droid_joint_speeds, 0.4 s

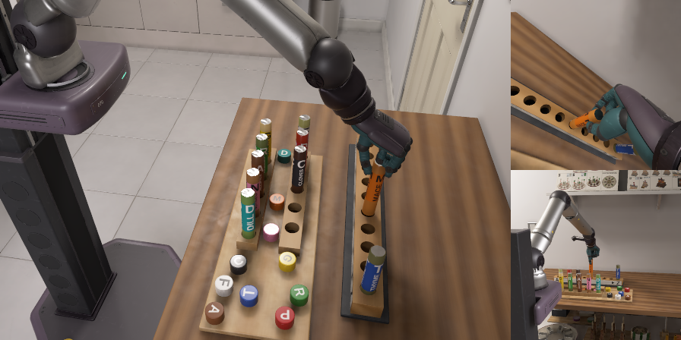R joints 10 50 -4 74 26 21 -32, 723 -108 152, 0 0 -100, 100 -2 0, 11, tips 16 28 124, 16 63 126, 7 45 63, -10 43 56, -22 41 51. Torso joints 776. Base. Camera 613 -753 685, -14 74 -65, 98 18 -1

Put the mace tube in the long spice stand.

[0.04, 0.11, 0.07, 0.00, 0.01, -0.12, -0.05, 1.00, 0.000, 0.000, 0.000, 0.000, 0.000, 0.000, 0.000, 0.000, 0.000, 0.000, 0.000, 0.000, 0.000, 0.000, 0.000, 0.000, 0.000, 0.000, 0.000]
